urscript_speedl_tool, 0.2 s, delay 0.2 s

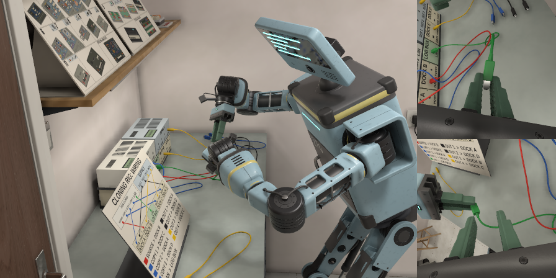R -3 666 1659, -25 79 -56, -43 43 79, 31. L -10 741 1560, -11 65 75, 69 60 -41, 12. Base. Camera 900, -2 37 93, 100 5 0

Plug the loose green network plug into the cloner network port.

speedl(in_tool([0.000, -0.013, 0.062, 0.02, 0.03, 0.03]), a=5) # right
rq_move(183) # right
speedl(in_tool([-0.024, -0.059, -0.012, 0.31, 0.22, 0.84]), a=5) # left
rq_move(234) # left
set_base([0.000, 0.000, 0.00])
